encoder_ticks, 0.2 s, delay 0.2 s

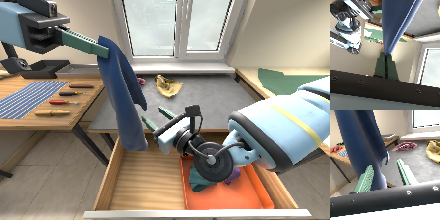R joints 145 24 -122 136 -11 -68 -61, 490 36 358, 75 65 -10, 65 -76 0, 54. L joints 141 59 -74 108 133 -56 -26, 503 135 543, 19 -88 -44, 98 22 -1, 3. Torso joints 259. Base. Head 0 43. Camera 241 0 612, 73 0 -68, 0 -100 0
3699,2316,659,3598,1924,1272,1358,54,3647,2719,1209,3273,3566,1410,1751,3,259,0,0,2048,2047,2537

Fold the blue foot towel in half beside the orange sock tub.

3706,2274,672,3514,1949,1322,1376,38,3656,2717,1213,3268,3570,1403,1754,0,254,0,0,2048,2048,2538
